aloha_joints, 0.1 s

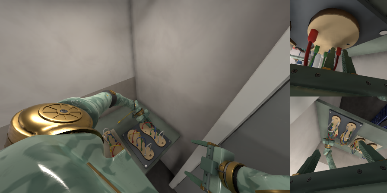R joints 75 32 -90 134 71 -68 7, 310 37 306, 18 63 -76, -83 -32 -46, 100. L joints 55 48 -105 45 -31 63 39, 442 360 38, 18 -69 -70, 97 26 -1, 19. Torso joints 462. Base. Head 46 39. Camera 91 61 707, 54 56 -63, 72 -70 0
[0.954, 0.842, -1.829, 0.789, -0.549, 1.099, 0.674, 0.17, 1.310, 0.554, -1.574, 2.335, 1.236, -1.188, 0.119, 0.91, 0.462, 0.000, 0.000, 0.000, 0.799, 0.682]

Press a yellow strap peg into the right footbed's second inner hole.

[0.988, 0.928, -1.831, 0.860, -0.569, 1.118, 0.667, 0.17, 1.309, 0.554, -1.574, 2.336, 1.234, -1.188, 0.119, 0.91, 0.463, 0.000, 0.000, 0.000, 0.798, 0.682]
